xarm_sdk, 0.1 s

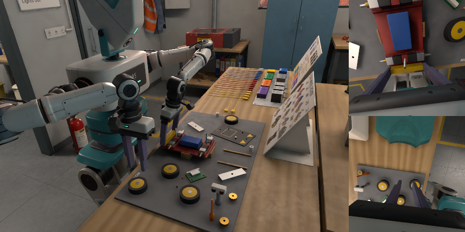R 340 -295 177, 0 0 -100, -100 0 0, 37. L 263 58 58, -19 0 -98, 0 -100 0, 109. Base. Camera 732 -789 658, -41 79 -46, 90 43 -5
right.set_servo_cartesian([340.0, -294.9, 176.5, -179.9, 0.1, -90.1])
right.set_gripper_position(248)
left.set_servo_cartesian([263.0, 57.6, 57.9, -179.9, 10.9, -0.1])
left.set_gripper_position(726)
base.move(0.0, 0.0, 0.0)

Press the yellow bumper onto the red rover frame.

right.set_servo_cartesian([340.1, -294.9, 176.4, -179.8, 0.0, -90.1])
left.set_servo_cartesian([263.0, 57.6, 49.9, -179.9, 10.9, -0.1])
left.set_gripper_position(659)
